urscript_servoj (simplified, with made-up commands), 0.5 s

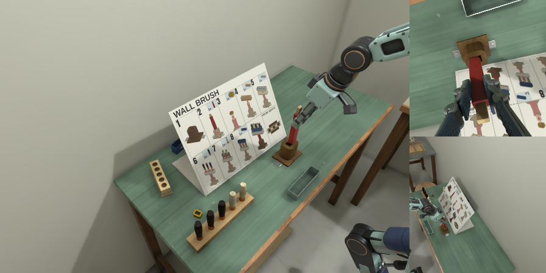R joints 6 5 1 122 -2 31 2, 498 -43 179, 36 -4 -93, 10 99 0, 24. Torso joints 274. Base. Camera 278 644 751, 50 -53 -69, -76 -65 -5
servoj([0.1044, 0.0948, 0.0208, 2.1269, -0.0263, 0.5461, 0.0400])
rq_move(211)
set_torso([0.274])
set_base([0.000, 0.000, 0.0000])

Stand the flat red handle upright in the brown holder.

servoj([0.1053, 0.1681, 0.0210, 2.1806, -0.0162, 0.4057, 0.0314])
rq_move(230)
